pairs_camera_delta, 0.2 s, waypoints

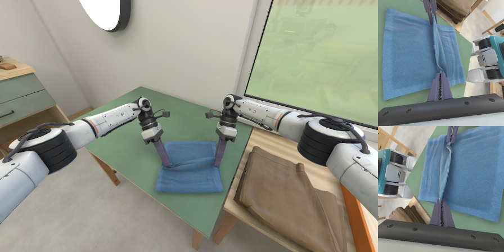R 119 157 584, -21 96 19, -1 -19 98, 3. L -94 157 584, 37 91 18, 0 19 -98, 3. Base. Head 0 41. Camera 531, 0 -75 -66

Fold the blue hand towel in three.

R: position x=+1 y=-1 z=+0 rotation rx=-0.1 ry=+0.1 rz=+0.1 grip=-3 | L: position x=-1 y=+0 z=+0 rotation rx=-0.3 ry=+0.0 rz=+0.0 grip=-3 | base forward=+0 left=+0 turn_left=+0.0
